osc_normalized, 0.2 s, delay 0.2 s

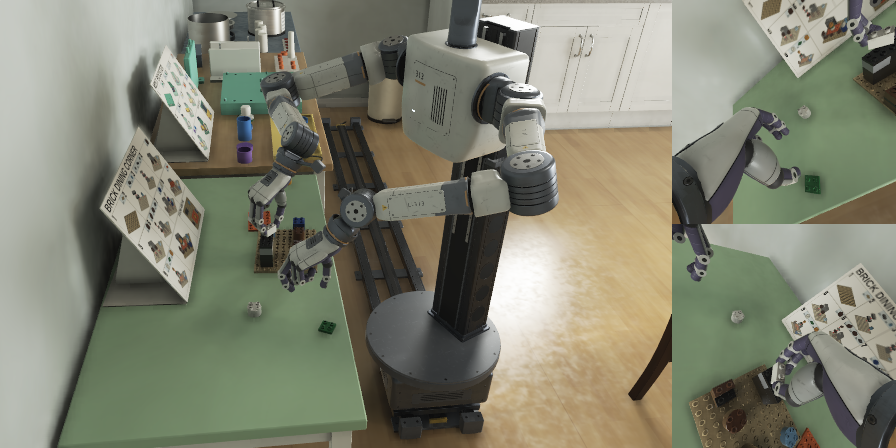R 581 -37 119, 1 3 -100, 100 7 1, 20, tips 14 29 124, 24 68 127, 6 59 123, -10 43 56, -22 42 51. L 615 200 113, 0 0 -100, -89 46 0, 54, tips 15 -12 124, 23 -81 126, 7 -81 125, -10 -40 66, -22 -39 59. Base. Camera 1144 1085 918, -47 -70 -53, -84 55 3

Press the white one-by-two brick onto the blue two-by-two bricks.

[-0.169, -0.125, -0.017, 0.007, 0.001, -0.216, 0.89, 0.007, 0.002, 0.000, 0.000, -0.004, -0.008, 0.000, 0.009, 0.001, 0.000, 0.000, 0.000, 0.000, 0.000, 0.000, 0.000, 0.000, 0.000, 0.000, 0.000, 0.000, -0.12, 0.000, 0.000, 0.000, 0.000, 0.000, 0.000, 0.000, 0.000, 0.000, 0.000, 0.000, 0.000, 0.000, 0.000, 0.000, 0.000, 0.000, 0.000]
